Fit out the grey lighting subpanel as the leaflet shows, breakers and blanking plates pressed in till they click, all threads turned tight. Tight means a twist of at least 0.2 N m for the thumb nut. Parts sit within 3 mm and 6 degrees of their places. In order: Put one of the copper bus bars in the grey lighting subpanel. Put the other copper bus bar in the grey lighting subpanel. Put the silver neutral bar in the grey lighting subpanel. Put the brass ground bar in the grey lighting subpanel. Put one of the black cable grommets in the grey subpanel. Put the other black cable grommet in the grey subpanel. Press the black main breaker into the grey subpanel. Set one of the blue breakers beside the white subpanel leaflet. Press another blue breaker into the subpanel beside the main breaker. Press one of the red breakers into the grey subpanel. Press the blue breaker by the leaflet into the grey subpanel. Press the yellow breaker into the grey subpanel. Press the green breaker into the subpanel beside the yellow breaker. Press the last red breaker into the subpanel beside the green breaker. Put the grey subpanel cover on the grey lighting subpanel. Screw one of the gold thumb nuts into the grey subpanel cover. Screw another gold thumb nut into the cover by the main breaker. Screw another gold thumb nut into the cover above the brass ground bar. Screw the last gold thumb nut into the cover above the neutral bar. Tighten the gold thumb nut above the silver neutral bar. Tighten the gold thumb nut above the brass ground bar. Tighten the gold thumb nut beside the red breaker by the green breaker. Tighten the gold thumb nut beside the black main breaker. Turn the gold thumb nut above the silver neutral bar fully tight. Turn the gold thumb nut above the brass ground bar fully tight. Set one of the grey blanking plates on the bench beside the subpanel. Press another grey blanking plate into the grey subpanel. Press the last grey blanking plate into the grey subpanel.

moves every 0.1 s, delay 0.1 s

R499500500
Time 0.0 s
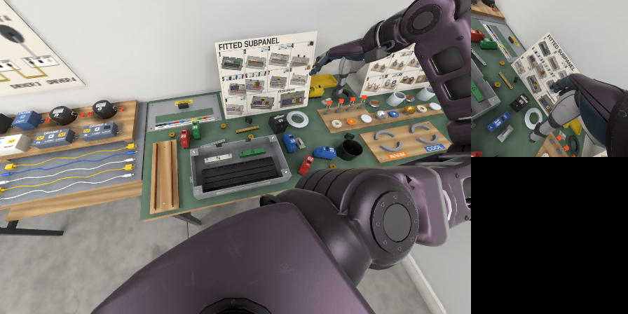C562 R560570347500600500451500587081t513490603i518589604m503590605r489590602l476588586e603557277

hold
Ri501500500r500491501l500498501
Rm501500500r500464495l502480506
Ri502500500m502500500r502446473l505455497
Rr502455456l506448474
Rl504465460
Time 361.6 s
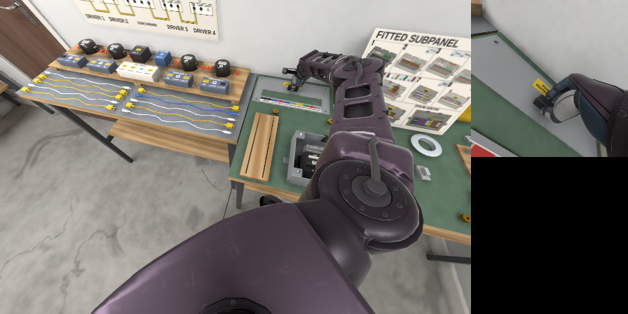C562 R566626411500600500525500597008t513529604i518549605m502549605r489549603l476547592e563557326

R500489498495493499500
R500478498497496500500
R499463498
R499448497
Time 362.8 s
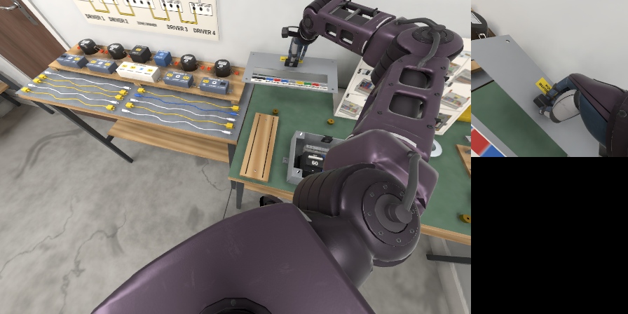C562 R547591400502600495506505600008t515529604i518549605m502548604r490546602l476547592e575541318

R440501467499489501500e496494502
R440500467499489501500
R441500467499489500500
R441500467499489500500t502541474r500495498
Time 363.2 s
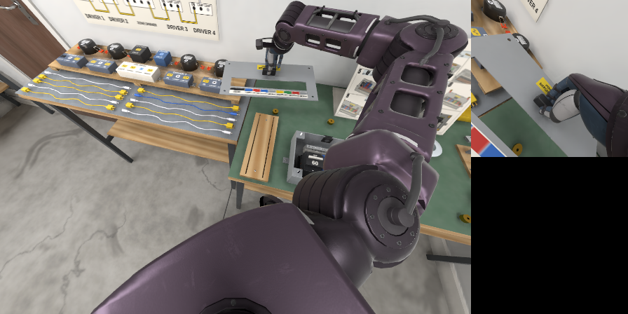C562 R524592388502600495491505599008t515529604i517549605m505548604r490546602l476547592e573539320

R441501467499489500500
R441501467500489501500e477495513
R442500468500489501500e472493514
R442500467499489500500e469492514
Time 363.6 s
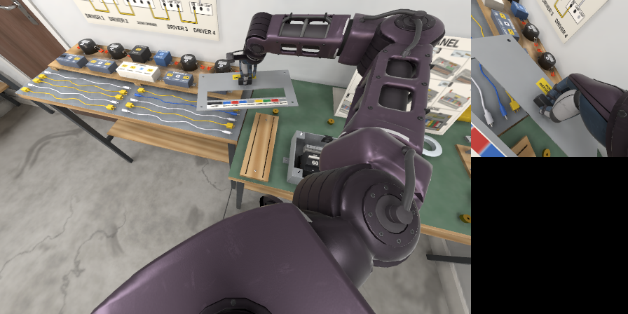C562 R500593376503600496476505597008t515529604i517550605m505548604r490546602l476547592e563537326

R442500468499489500500e465494514
R442500467500489500500e462495513
R443500467500490500500e459498512
R443500468500490500500t501540473e456497510
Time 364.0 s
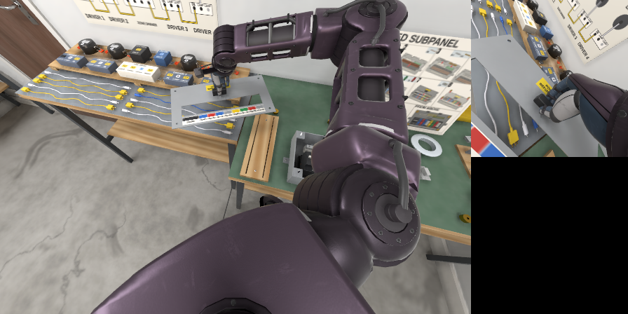C562 R477594364504600496462505592008t515529604i517550605m505548604r490546602l476547592e548535331

R443500468499490501500e454496507
R443500468499489501500e452499505
R450503471500490500500e456501502
R462510478500493500500e465507501
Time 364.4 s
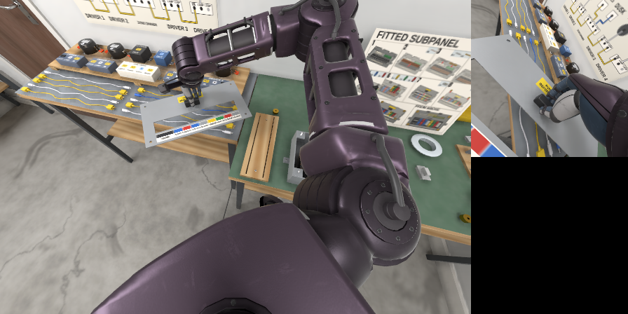C562 R454595352504600496449506586008t514529604i517550605m505548604r490546602l476547592e529535334

R478512486500496500500e479507500
R491505494t501540474m499490495r501494498e491504500
Re498501500
R500497498
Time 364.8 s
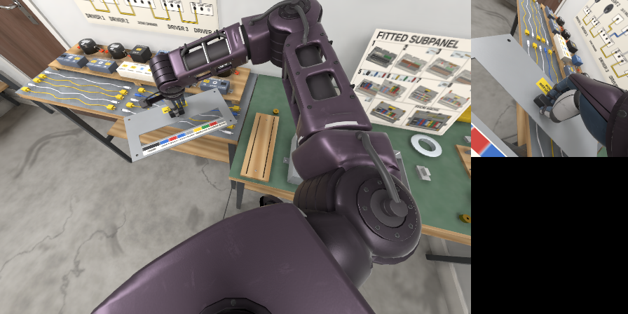C562 R446599347505600496444506583008t514529604i517550605m504548604r490546603l476547592e524537334

hold
B500500499
B498498494
B494495484
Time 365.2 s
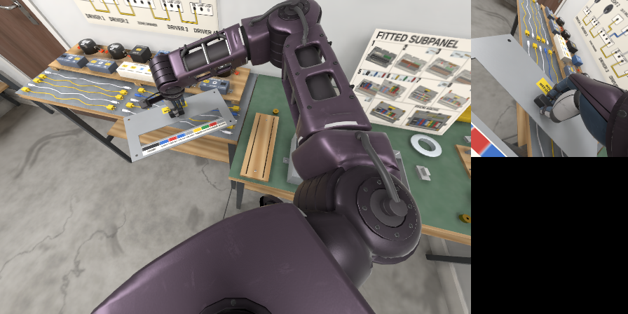C562 R446599347505600496444506583008t514529604i517550605m503548604r490546603l476547592e524537334

B489491472
Rt500540474i499476487r501493497 B484488461
B480485451
B476482442
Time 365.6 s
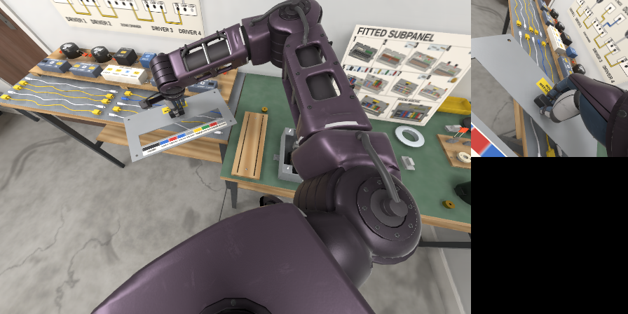C562 R447599347505600496445506583008t514529604i517550605m503548604r490546603l476547592e528537333

B473480434
B471478428
B469477423
B467476419
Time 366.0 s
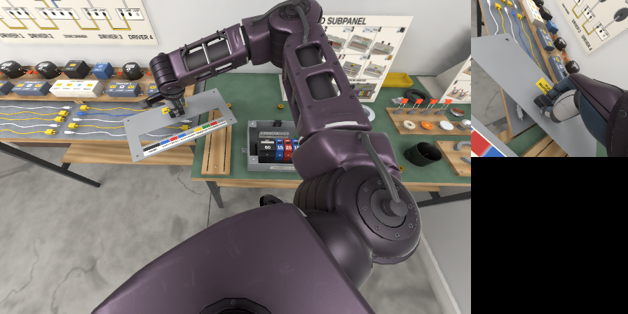C562 R446599347505600496444506583008t513529604i518549605m503548604r490546603l476547592e529537332

B466476418
B466476419
B468477422
B470478426
